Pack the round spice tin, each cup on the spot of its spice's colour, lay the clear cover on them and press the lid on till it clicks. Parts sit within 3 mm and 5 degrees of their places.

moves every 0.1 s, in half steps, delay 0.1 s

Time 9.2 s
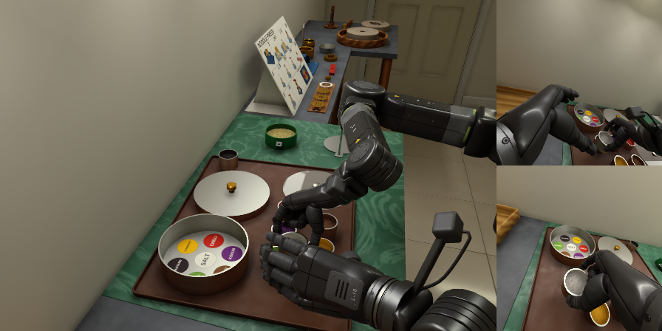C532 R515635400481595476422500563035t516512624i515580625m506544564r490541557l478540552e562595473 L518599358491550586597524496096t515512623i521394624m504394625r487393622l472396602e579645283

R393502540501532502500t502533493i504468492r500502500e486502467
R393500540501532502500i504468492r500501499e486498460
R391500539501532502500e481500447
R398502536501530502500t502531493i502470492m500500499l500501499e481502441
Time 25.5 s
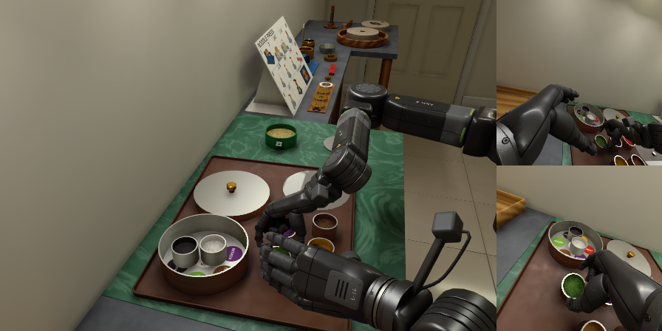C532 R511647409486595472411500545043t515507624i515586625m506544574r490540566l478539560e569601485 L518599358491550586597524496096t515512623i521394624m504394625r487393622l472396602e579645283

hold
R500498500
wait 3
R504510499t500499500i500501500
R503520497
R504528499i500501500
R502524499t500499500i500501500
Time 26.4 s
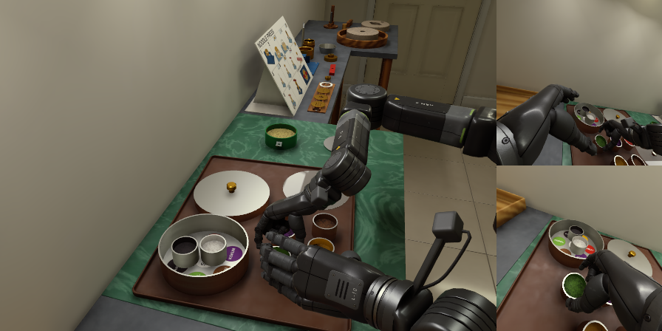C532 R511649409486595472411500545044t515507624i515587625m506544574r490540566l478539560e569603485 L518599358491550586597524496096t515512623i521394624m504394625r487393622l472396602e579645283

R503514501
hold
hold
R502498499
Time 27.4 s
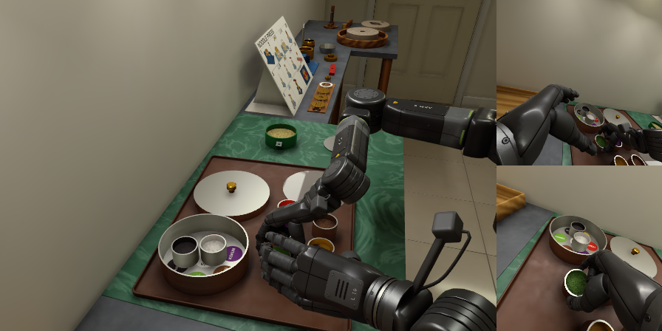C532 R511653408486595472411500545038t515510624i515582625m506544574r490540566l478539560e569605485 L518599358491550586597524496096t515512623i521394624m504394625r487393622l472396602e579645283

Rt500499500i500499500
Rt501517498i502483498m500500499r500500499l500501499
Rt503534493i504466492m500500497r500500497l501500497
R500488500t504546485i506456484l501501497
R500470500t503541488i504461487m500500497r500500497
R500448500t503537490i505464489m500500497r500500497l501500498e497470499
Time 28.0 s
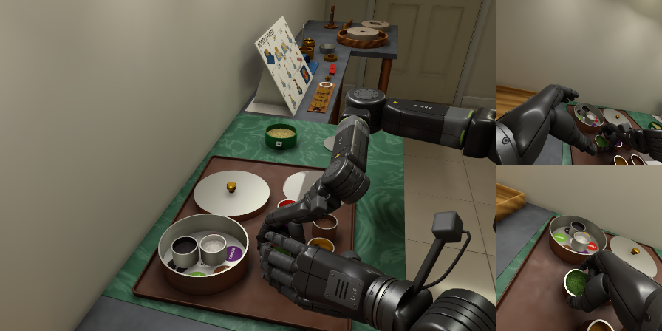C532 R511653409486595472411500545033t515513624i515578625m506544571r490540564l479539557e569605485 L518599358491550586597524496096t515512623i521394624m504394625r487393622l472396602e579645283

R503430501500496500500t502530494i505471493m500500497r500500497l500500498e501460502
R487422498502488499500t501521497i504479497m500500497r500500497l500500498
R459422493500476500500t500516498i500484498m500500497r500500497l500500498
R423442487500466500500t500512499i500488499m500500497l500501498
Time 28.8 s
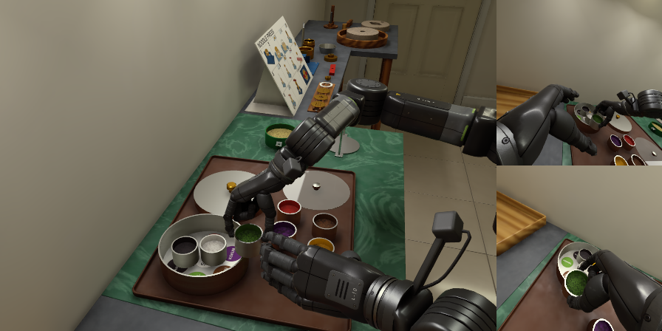C532 R493634405495595470402501520035t515512624i515580626m506544564r490540558l478541552e566597479 L518599358491550586597524496096t515512623i521394624m504394625r487393622l472396602e579645283

R396508482499466503500t502524496i502477495
R418512484501474502500m500500499
R439512490t501523497i502479496r500501499l500500499
R464512494t501521497i502480497
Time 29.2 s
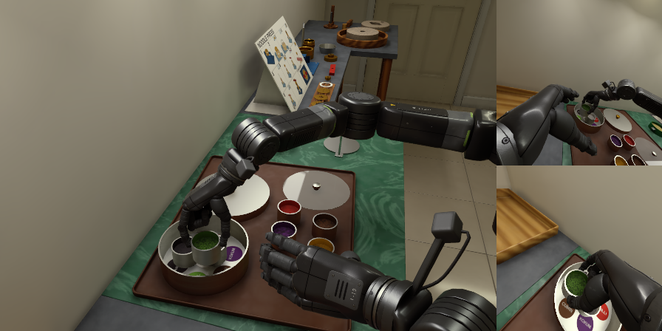C532 R472636401502595469400501497035t515512624i514579625m506545564r490542557l478542552e559599465 L518599358491550586597524496096t515512623i521394624m504394625r487393622l472396602e579645283

R484506497499500503500t501520497i502482497
Rt501518498i502484498
Rt501516498i503485498
R503498503i502485498
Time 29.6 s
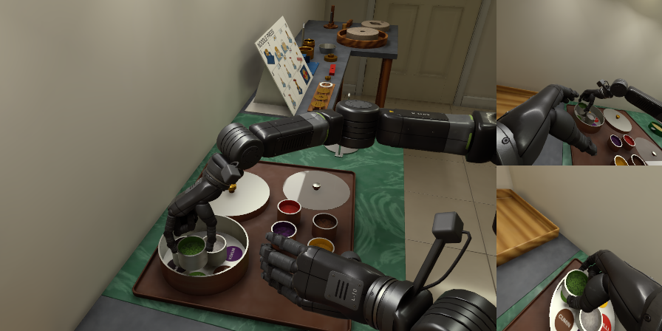C532 R467637400502595469400500495035t515512624i514579625m506545563r490543556l478542551e557601459 L518599358491550586597524496096t515512623i521394624m504394625r487393622l472396602e579645283

hold
Rt501518498i501483497
R503498501t501519498i502482497
hold
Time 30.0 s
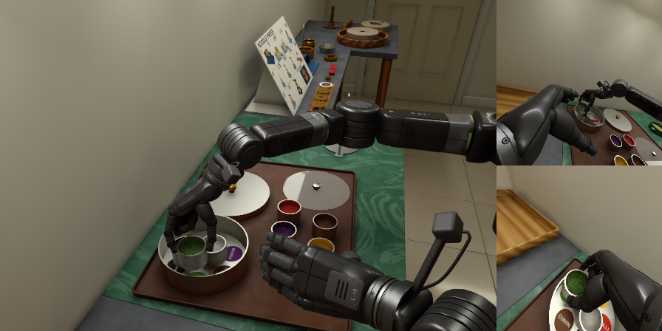C532 R467637400502595469400500495035t515512624i515579625m506545563r490543556l478542551e557601460 L518599358491550586597524496096t515512623i521394624m504394625r487393622l472396602e579645283

R503500501t501518498i502483497
R503512501
R504526501
R504542501
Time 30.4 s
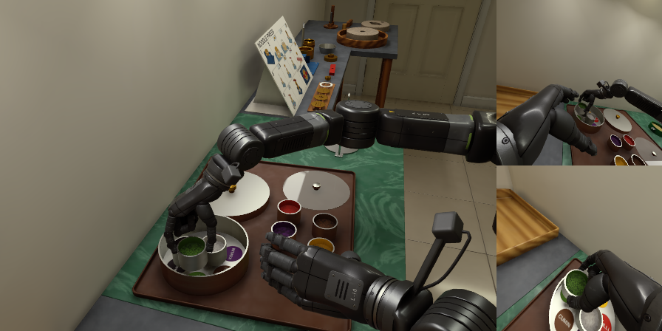C532 R467638400502595469400500495035t515512624i515579625m506545563r490543556l478542551e557601460 L518599358491550586597524496096t515512623i521394624m504394625r487393622l472396602e579645283

R503550501t501519497i502482497
R503548501e499520498
R503540501
R503526501
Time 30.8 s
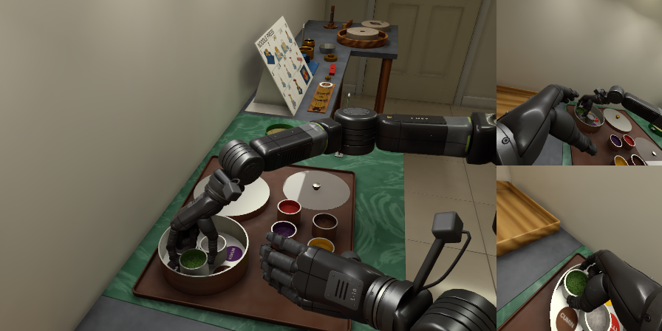C532 R468648400502595469400500495035t515512624i515579625m506545563r490543556l478542551e558606460 L518599358491550586597524496096t515512623i521394624m504394625r487393622l472396602e579645283

R503518501t501520497i501481497
R503508501
hold
Rt501519498i502482497
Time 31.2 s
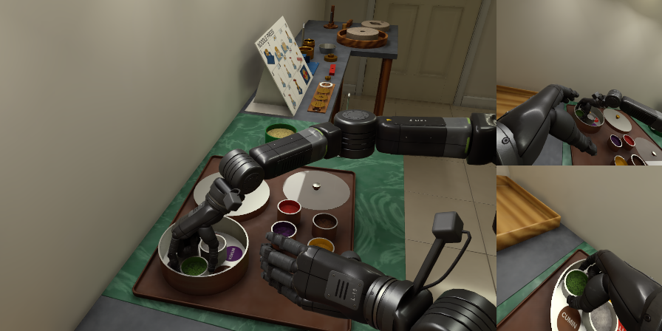C532 R467652400502595469400500495035t515512624i515579625m506545563r490543556l478542551e558607460 L518599358491550586597524496096t515512623i521394624m504394625r487393622l472396602e579645283

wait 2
Rt501509499i501491499
Rt500500499i499500500
Rt500499500i500501500
R503494501t500499500i500501500
R503472501t500498500i500502500
R505450502t500498500i500502500
R518438509505494502500t500496500i500505500m500499504r500500503l500499503
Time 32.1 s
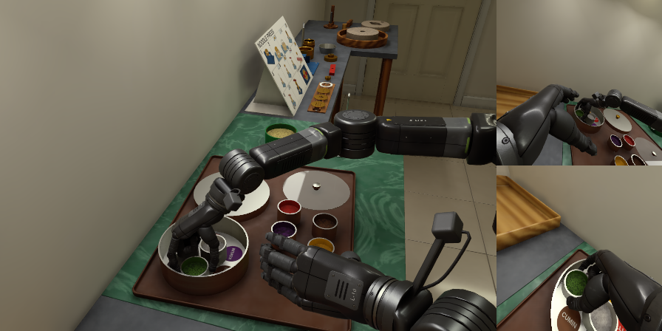C532 R468651400502595469400500495039t515510624i515581625m506545563r490543556l478542551e558607460 L518599358491550586597524496096t515512623i521394624m504394625r487393622l472396602e579645283

R538444516510488503500t500498500m500500506r500499504
R566462530517482505500m500500506r500497505l501498506
R589480543520478508500m500500506r500498505l501500504e536478589
R604494548522476509500m500499505r500500504
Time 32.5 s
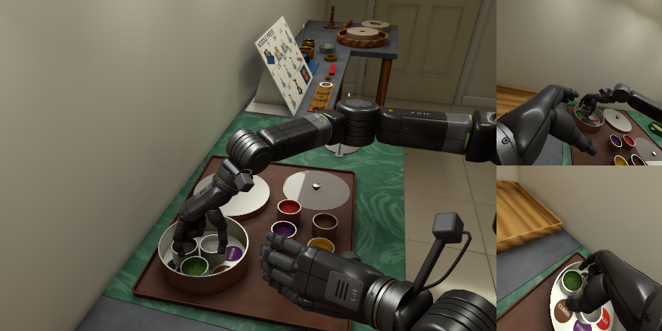C532 R474641403502597475401499488043t515507624i515586625m506544568r490541560l478540554e560602467 L518599358491550586597524496096t515512623i521394624m504394625r487393622l472396602e579645283

R607498549522474507500t500501500m500499504r500501503l500500502
R606502547522474507500r500500502
R607502549524474507500m500500501r500500502
R608502547524476507500r500499501l501500501e554488570
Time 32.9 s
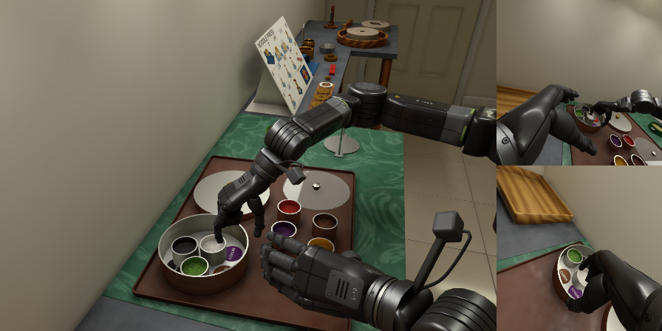C532 R493641413498599489404495472042t515507624i515586625m506543574r490541565l478540558e569599485 L518599358491550586597524496096t515512623i521394624m504394625r487393622l472396602e579645283

R608502549524476507500e560486568
R608502547522474507500r500500501e563488565
R607502549524474507500l500499501
R606506547524474507500
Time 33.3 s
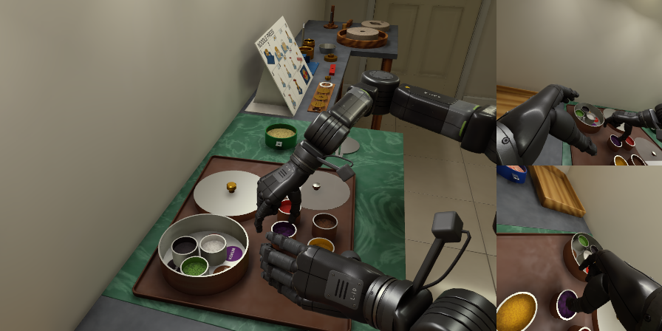C532 R513641422493600504410495456042t515508624i515586625m506543574r490540566l479540559e581597499 L518599358491550586597524496096t515512623i521394624m504394625r487393622l472396602e579645283

R603506546524474507500
R591512540519478506500
R578518534517482505500
R557522524
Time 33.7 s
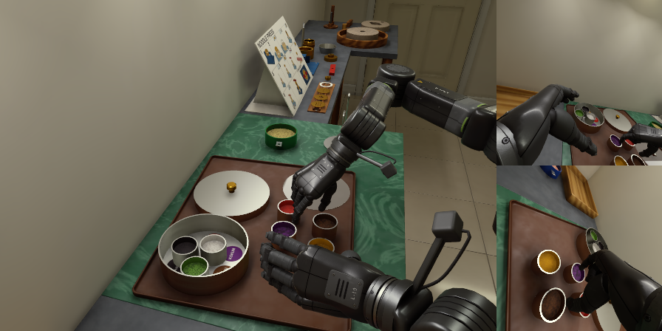C532 R532643432486598517419498442042t515508624i515586625m506543574r490540566l479539560e594598509 L518599358491550586597524496096t515512623i521394624m504394625r487393622l472396602e579645283

R540518518504496501500
R522512509
hold
hold
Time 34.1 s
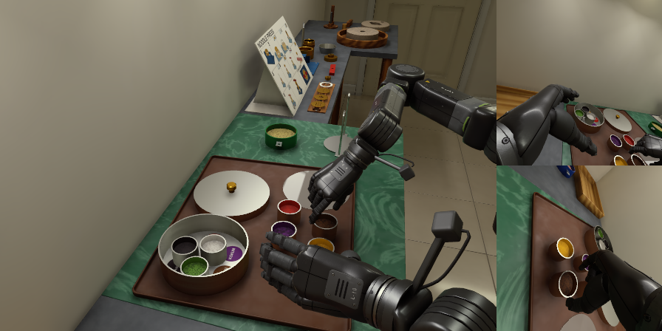C532 R540646436484597520421500438042t515508624i515586625m506543574r490540566l479539560e601599513 L518599358491550586597524496096t515512623i521394624m504394625r487393622l472396602e579645283

hold
hold
R502510499t500498500i500502500
R502524499
R502532499
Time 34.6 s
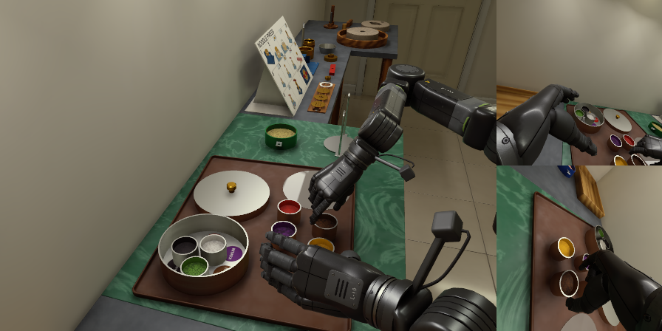C532 R540647436484597520421500438043t515507624i515587625m506543574r490540566l479539560e601600513 L518599358491550586597524496096t515512623i521394624m504394625r487393622l472396602e579645283

R502528499500498500500e499504498
R502518499
hold
hold
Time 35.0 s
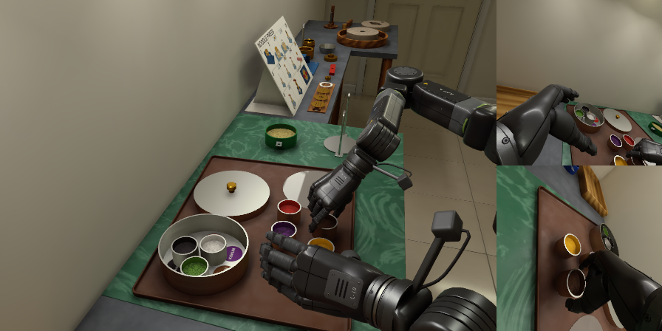C532 R540653436484597520422500438045t515506624i515588625m506543574r490540566l479539560e601601513 L518599358491550586597524496096t515512623i521394624m504394625r487393622l472396602e579645283

hold
Rt500504500i500497500
R502500499t500506500i500495500
hold
Rt500505500i500495500
Ri500495500
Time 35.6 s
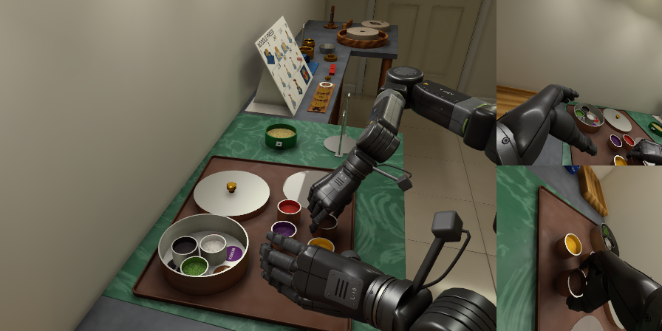C532 R540653436484597520422500438038t515511624i515584625m506543574r490540566l479539560e601601513 L518599358491550586597524496096t515512623i521394624m504394625r487393622l472396602e579645283

Rt500499500i500499500
Rt501516498i502484498m500500499r500500498l500500499
R502494499t503534493i504467492m500500497r500500497l501500497
R502480499t505546485i506456484r500500497
R502462499t504542488i505459487m500500497r500500497l501501497
R502436499t503539489i505462489m500500497r500500497l501501497
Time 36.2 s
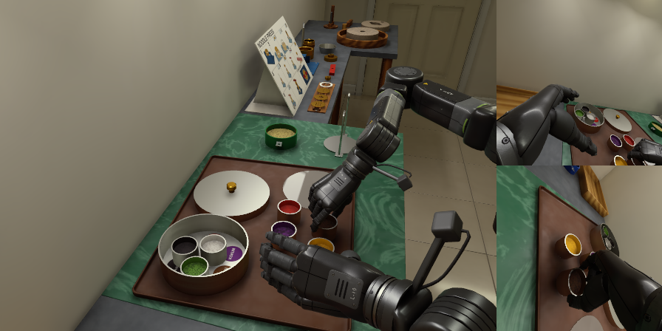C532 R540652436484597520422500438033t515514624i515580625m506543572r490540564l479539557e601601513 L518599358491550586597524496096t515512623i521394624m504394625r487393622l472396602e579645283

R496418495500496500500t501532492i506468492m500500497r500500497
R471416483502490499500t500524496i504476496m500500497r500500497l500500498
R442432468500486500500t500517498i501482498m500500497r500500497l500500498
R418460455500484500500t500513499i500486499m500500497l500500498
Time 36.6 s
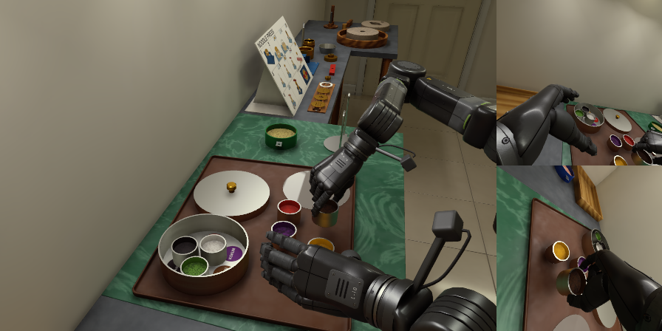C532 R539639435484597520423500436033t515514624i516580625m506544568r490540560l479540554e599596512 L518599358491550586597524496096t515512623i521394624m504394625r487393622l472396602e579645283

R407484448500484500500t500510499i500490499m500500497r500501498l500501498e424486446
R400496444501482502500t500509499i500492499e425492444
R400498444501482502500t501513499i501488499m500501498l500501499e427496439
R400500446501484502500t501519497i502481497m500501500r499502499l500501500e430502434
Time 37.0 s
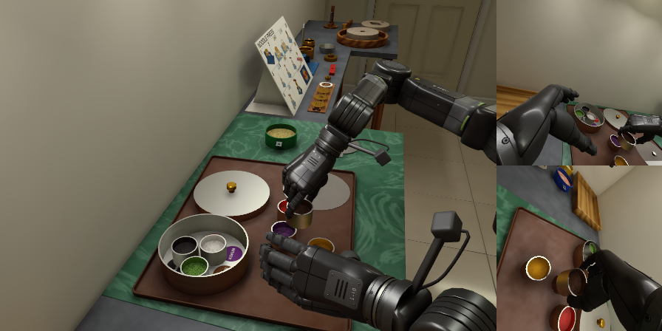C532 R521634425482597518431501428034t515513625i515581625m506544564r490541558l479541552e585593502 L518599358491550586597524496096t515512623i521394624m504394625r487393622l472396602e579645283

R400502446501484502500t502528494i503472494m500501500e432504428
R400502444499484503500t502528494i503472494e438508426
R400500446499484503500m500500499r500501499l500500499e440508419
R409504452499484503500t501525495i502475495e446512419
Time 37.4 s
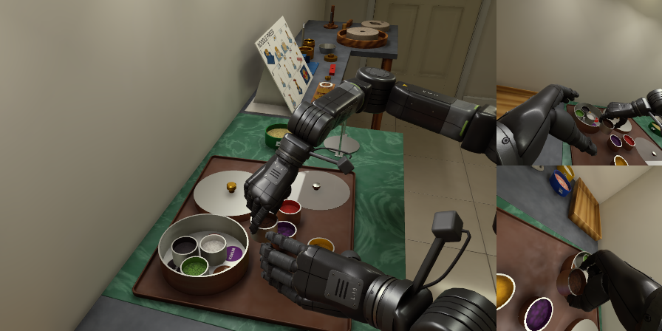C532 R501635415480597516440501420033t515514624i515580625m506545564r490543557l478542552e572593488 L518599358491550586597524496096t515512623i521394624m504394625r487393622l472396602e579645283

R417508457501486502500t502522496i502477496e453514421
R437512467t501520497i501479497e464514434
R458512477501496502500t501518497i502481497e477512453
R480506490t501517498i502483498
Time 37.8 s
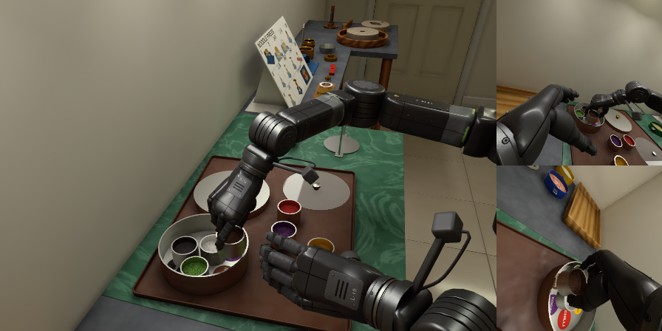C532 R485636406479597515447501415034t515514624i515580625m506545563r490543556l478541551e563596474 L518599358491550586597524496096t515512623i521394624m504394625r487393622l472396602e579645283

Rt501516498
R501498502
Rt501519497i501480497
Rt501521496i501478496
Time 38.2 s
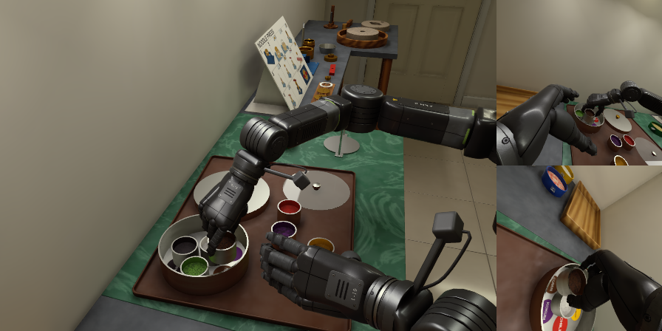C532 R482637404478597514447501415034t515513625i515581626m506545563r490543556l478541551e561596471 L518599358491550586597524496096t515512623i521394624m504394625r487393622l472396602e579645283

Rt501522496i502478496
Rt501521497
Rt501520497i503479497
Ri502480497
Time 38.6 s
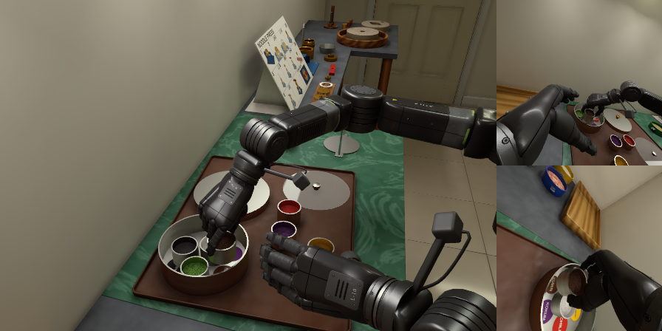C532 R482638404478596514447501415034t515514624i515580625m506545563r490543556l478541551e561596471 L518599358491550586597524496096t515512623i521394624m504394625r487393622l472396602e579645283

R503506503497500499500
R503520503497500497500
R504536505496500495500t501521496i502479496
R503546503
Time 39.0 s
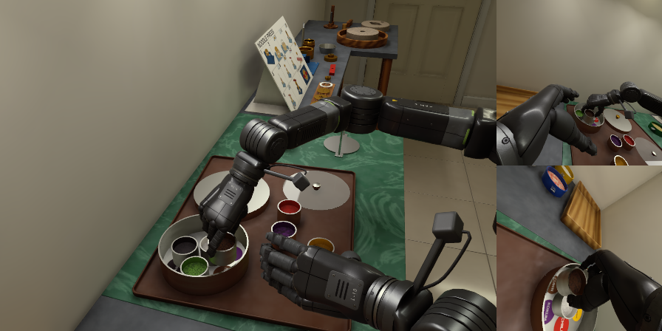C532 R482639404479597513447500415034t515514624i515580625m506545563r490543556l478541551e561598471 L518599358491550586597524496096t515512623i521394624m504394625r487393622l472396602e579645283

R503548503
R503546501
R503534501
R503524501
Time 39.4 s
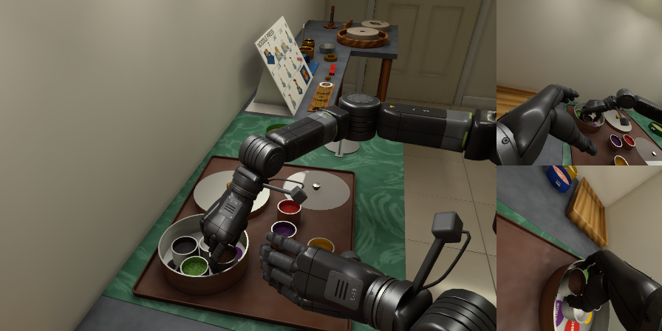C532 R482649405480597512447500415034t515513624i515580625m506545563r490543556l478541551e561603471 L518599358491550586597524496096t515512623i521394624m504394625r487393622l472396602e579645283

R503514501
Rt501520497i501480497
hold
hold
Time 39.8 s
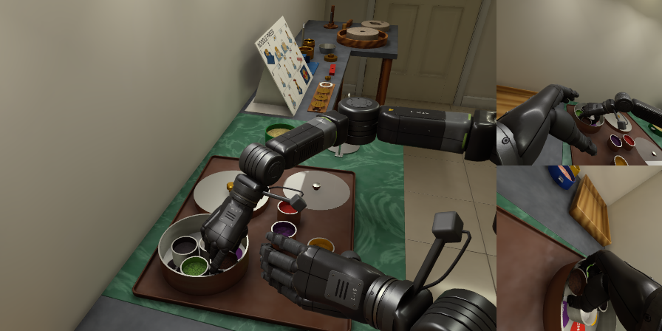C532 R483652405480597512447500415034t515513624i515580625m506545563r490543556l478541551e562605471 L518599358491550586597524496096t515512623i521394624m504394625r487393622l472396602e579645283

Ri502481497
Rt501519497
Ri502482497
Ri502482498
hold
Rt501515498i502486498
Rt500505500i500495500
R502498499t500499500i499500500
Rt500499500i500501500
R503492501t500498500i500502500
R501472502t500498500i500502500e500482500
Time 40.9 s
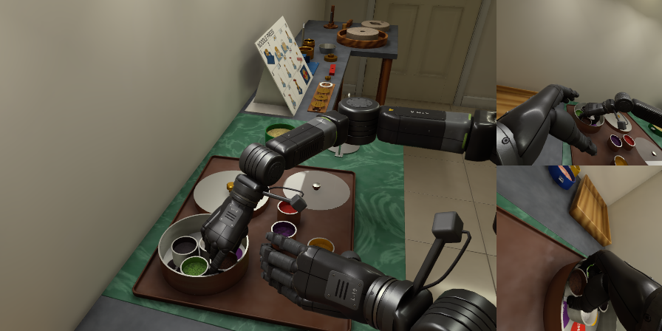C532 R483652405480597513447500415037t515511624i514582625m506545563r490543556l478541551e561605471 L518599358491550586597524496096t515512623i521394624m504394625r487393622l472396602e579645283

R506448504t500495500i500504500m500500502r500499501l500499501e501470504
R525438517501494502500t501497500i501503500m500499506r500500503e511470526
R549444531501488502500m500498507r500499505l500499504e524478549
R573466551501482502500m500499507r500499503l501499503e542492576
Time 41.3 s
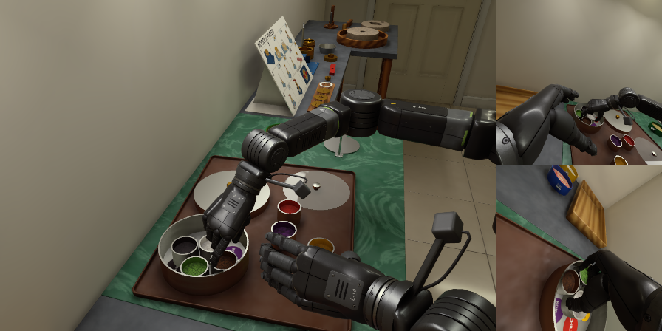C532 R485644406480597512449500414042t515507624i515586625m506544567r490543558l478540552e562600473 L518599358491550586597524496096t515512623i521394624m504394625r487393622l472396602e579645283

R590486562501480502500m500500505r500498506l501499506e555502589
R599502569500478500500t499500500e565510594
R598508567500478500500m500501502r500498503e569512586
R592514561500478500500r500500502l500500502
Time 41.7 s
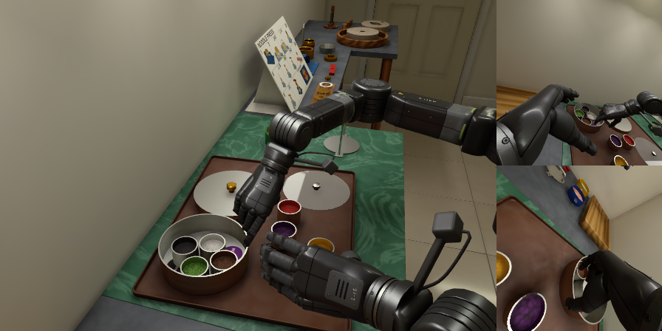C532 R501641418477597510461500408042t515507624i515586625m506543573r490541564l478539558e572600489 L518599358491550586597524496096t515512623i521394624m504394625r487393622l472396602e579645283

R583522554501482502500
R563524541500488500500r500500501
R542522528
R522512514
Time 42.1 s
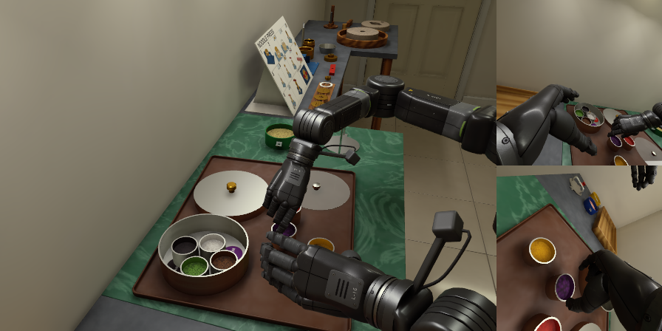C532 R516645427475596507471500404043t515507624i515586625m506544574r490540566l478539559e585603502 L518599358491550586597524496096t515512623i521394624m504394625r487393622l472396602e579645283

hold
hold
hold
hold
R502510499t500499500i500502500
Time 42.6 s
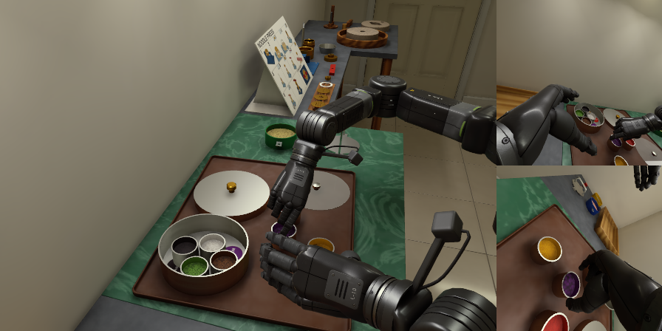C532 R517647428475597507471500404043t515507624i515586625m506544574r490540566l478539559e587604504 L518599358491550586597524496096t515512623i521394624m504394625r487393622l472396602e579645283

R502524499
R502532499
R500526500
R502516499
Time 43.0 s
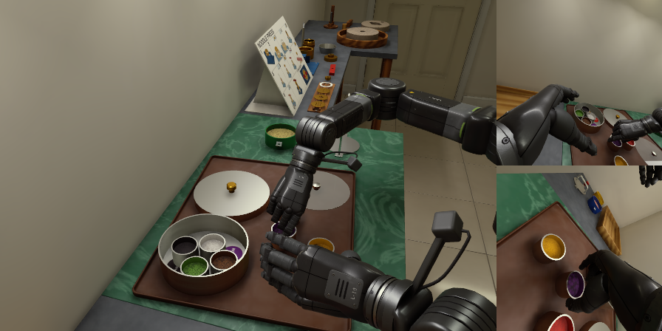C532 R517651428475597507471500404044t515507624i515588625m506544574r490540566l478539559e587605504 L518599358491550586597524496096t515512623i521394624m504394625r487393622l472396602e579645283

R502506499
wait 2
Rt500503500i500498500
R502500499t500505500i500492500
Ri500495500
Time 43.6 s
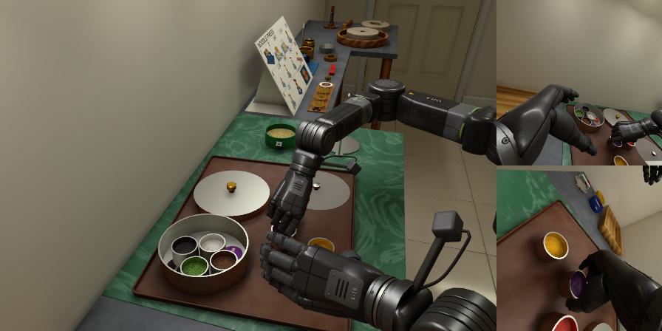C532 R517653428475597507471500404044t515507624i515588625m506544574r490540566l478539559e587606504 L518599358491550586597524496096t515512623i521394624m504394625r487393622l472396602e579645283

Rt500504500i500495500
Rt500504500i500496500
Rt500499500i500499500
Rt502516498i502483498m500500499r500500499l501500499
R502496499t503534493i504467492m500500497r500500497l501500497
R503482501t504546485i505456484
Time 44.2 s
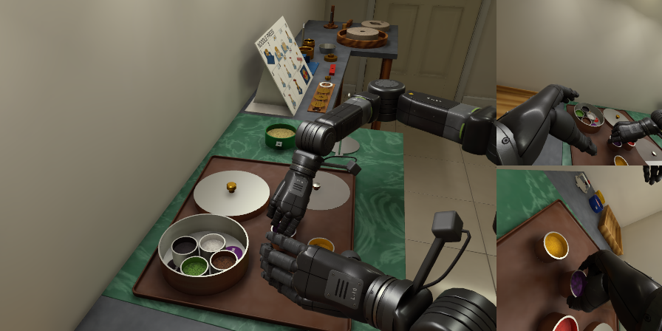C532 R517653428475597507471500404035t515512624i515580625m506544574r490540566l478539559e587606504 L518599358491550586597524496096t515512623i521394624m504394625r487393622l472396602e579645283

R502464499500498500500t503542487i504460486m500500497r500500497l501500497
R500444500t503539489i502461487m500500497r500500497e497474499
R499432498500494500500t506533492i496465490m500500497l501501498
R496432499500486500500t510528494i495470492m500500497r500500497l500500498
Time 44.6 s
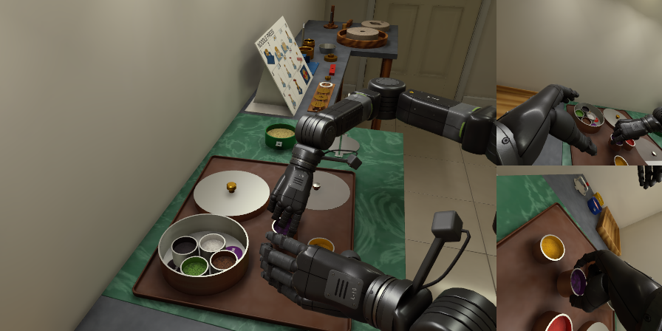C532 R517648428475597507472500404031t510515624i523579626m506544570r490540562l479539556e587604504 L518599358491550586597524496096t515512623i521394624m504394625r487393622l472396602e579645283

R488440496502474499500t506522496i504478496m500500497l500500498
R467452490500466500500t501516498i501484498m500500497r500501497l500500498
R448466484500462500500t498512499i501488499m500500497l500501498
R436482480500460500500t497509499i501491499m500500497r500501498
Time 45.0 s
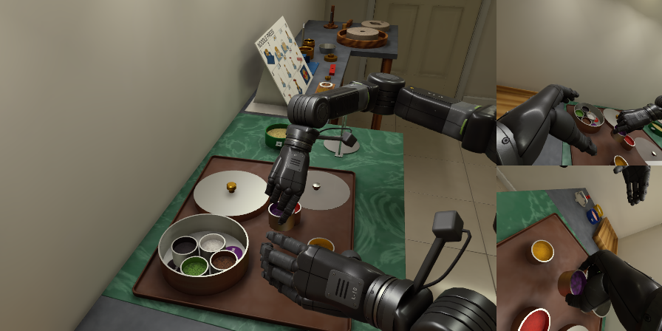C532 R514636427475597504486500401033t518513624i515579625m506544566r490540559l479540553e583601501 L518599358491550586597524496096t515512623i521394624m504394625r487393622l472396602e579645283

R431492480500460500500t498508499i501492499m500501498r499501499l500501499
R429500480501460502500t500511499i501489499m500501500r499502499
R432504482501460502500t501518498i502483498l500501500
R441506483501464502500t501526495i503475495e443492412
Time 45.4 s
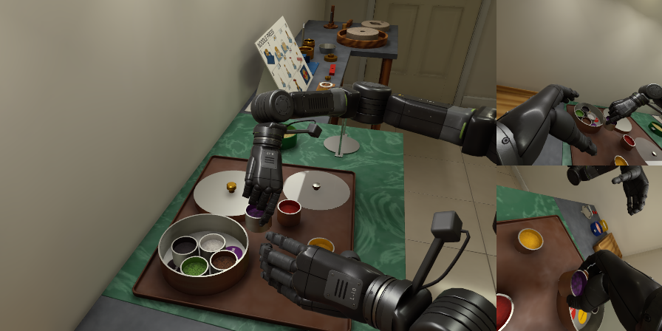C532 R501635423475597497512500401035t516512624i515580625m506545563r490542557l478541552e571602488 L518599358491550586597524496096t515512623i521394624m504394625r487393622l472396602e579645283

R452506485501472502500t501527495i503473494
R461506491501484502500t501526495i503474494m500500499
R468508492t501524496i502476495r500501499l500500499
R479506495t501522496i502478496
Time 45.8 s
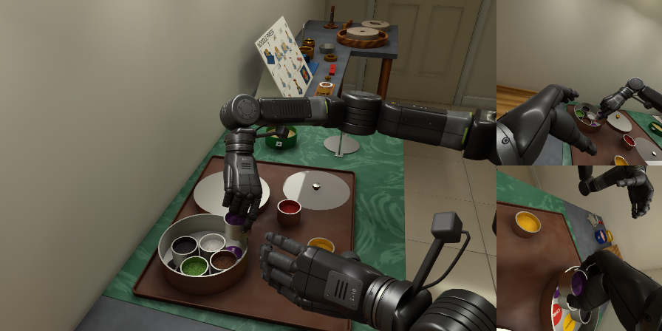C532 R491636420476597492532500405034t516513624i515579625m506545564r490542557l478542552e562601472 L518599358491550586597524496096t515512623i521394624m504394625r487393622l472396602e579645283

Rt501520497i502480497
Rt500519497i502482497
Rt500518497i502483497
Rt500517498
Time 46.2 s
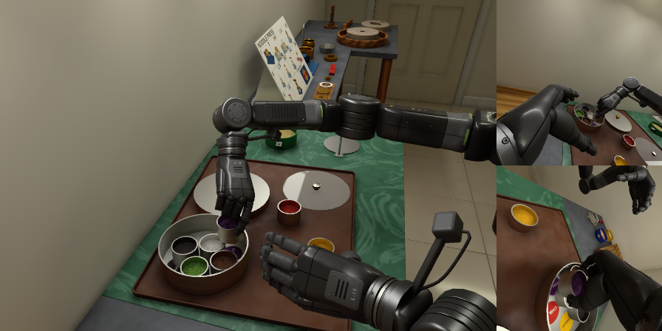C532 R488638419476597492532500405034t516513624i515579625m506545563r490543556l478542551e560601468 L518599358491550586597524496096t515512623i521394624m504394625r487393622l472396602e579645283

Ri501482497
Rt501520497i502480497
Rt501522496i502479496
hold
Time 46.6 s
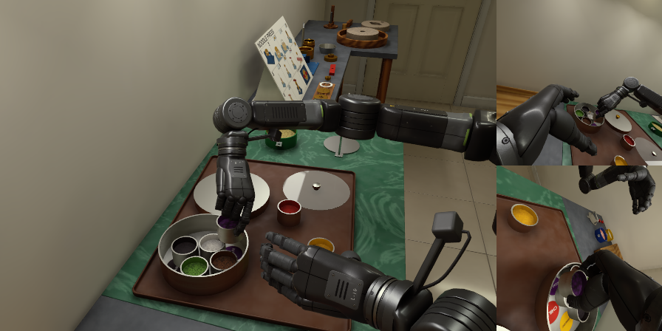C532 R488638419475597492532500405034t515513624i515579625m506545563r490543556l478542551e560601468 L518599358491550586597524496096t515512623i521394624m504394625r487393622l472396602e579645283

R503504503
R504520505499500503500
R504536505
R503548503t501520497i502480497
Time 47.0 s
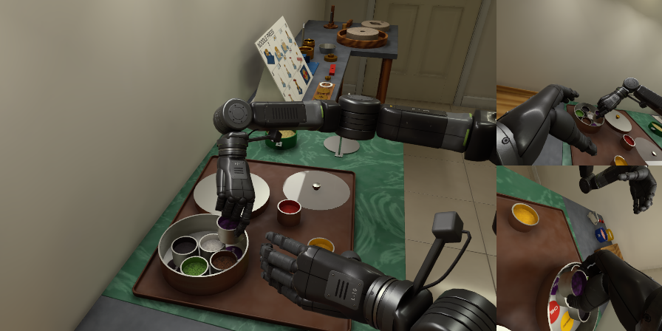C532 R488639419475596492532500405034t515513624i516579625m506545563r490543556l478542551e560602469 L518599358491550586597524496096t515512623i521394624m504394625r487393622l472396602e579645283

R503548501498500501500
R503550501
R500540500
R500528500t501519497i501482497
